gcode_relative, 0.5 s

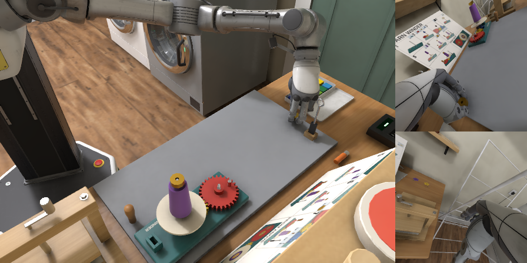R 563 7 290, 0 0 -100, 100 0 0, 104, tips 9 -10 133, 25 112 135, 7 113 135, -11 113 131. L 380 826 34, 0 0 -100, -95 33 0, 16, tips 16 -34 134, 26 -65 136, 6 -67 135, -11 -47 60. Camera 961 406 651, -68 17 -71, 27 96 -3

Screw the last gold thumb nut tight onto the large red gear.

T1 G91 G1 X-0.7 Y-0.9 Z0.4
T2 G91 G1 X-6.3 Y-93.9 Z42.4 A0.3 B-0.1 C14.5 S1.7
T2 M100 (thumb) -1.3 -0.3 -0.4
